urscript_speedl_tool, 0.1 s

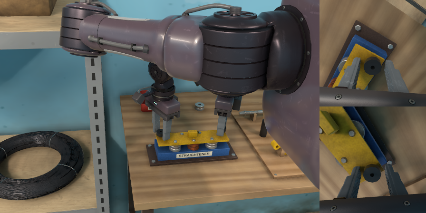R 209 578 888, 0 100 0, 30 0 95, 40. L 23 578 856, 0 100 0, -57 0 82, 40. Base. Camera 656, 2 50 87, 100 -3 0

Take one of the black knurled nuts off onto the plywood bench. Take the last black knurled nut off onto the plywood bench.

speedl(in_tool([-0.005, 0.002, -0.001, 0.01, 0.00, 2.12]), a=5) # right
rq_move(163) # right
speedl(in_tool([-0.001, -0.006, -0.005, 0.00, -0.02, 2.09]), a=5) # left
rq_move(163) # left
set_base([0.000, 0.000, 0.00])
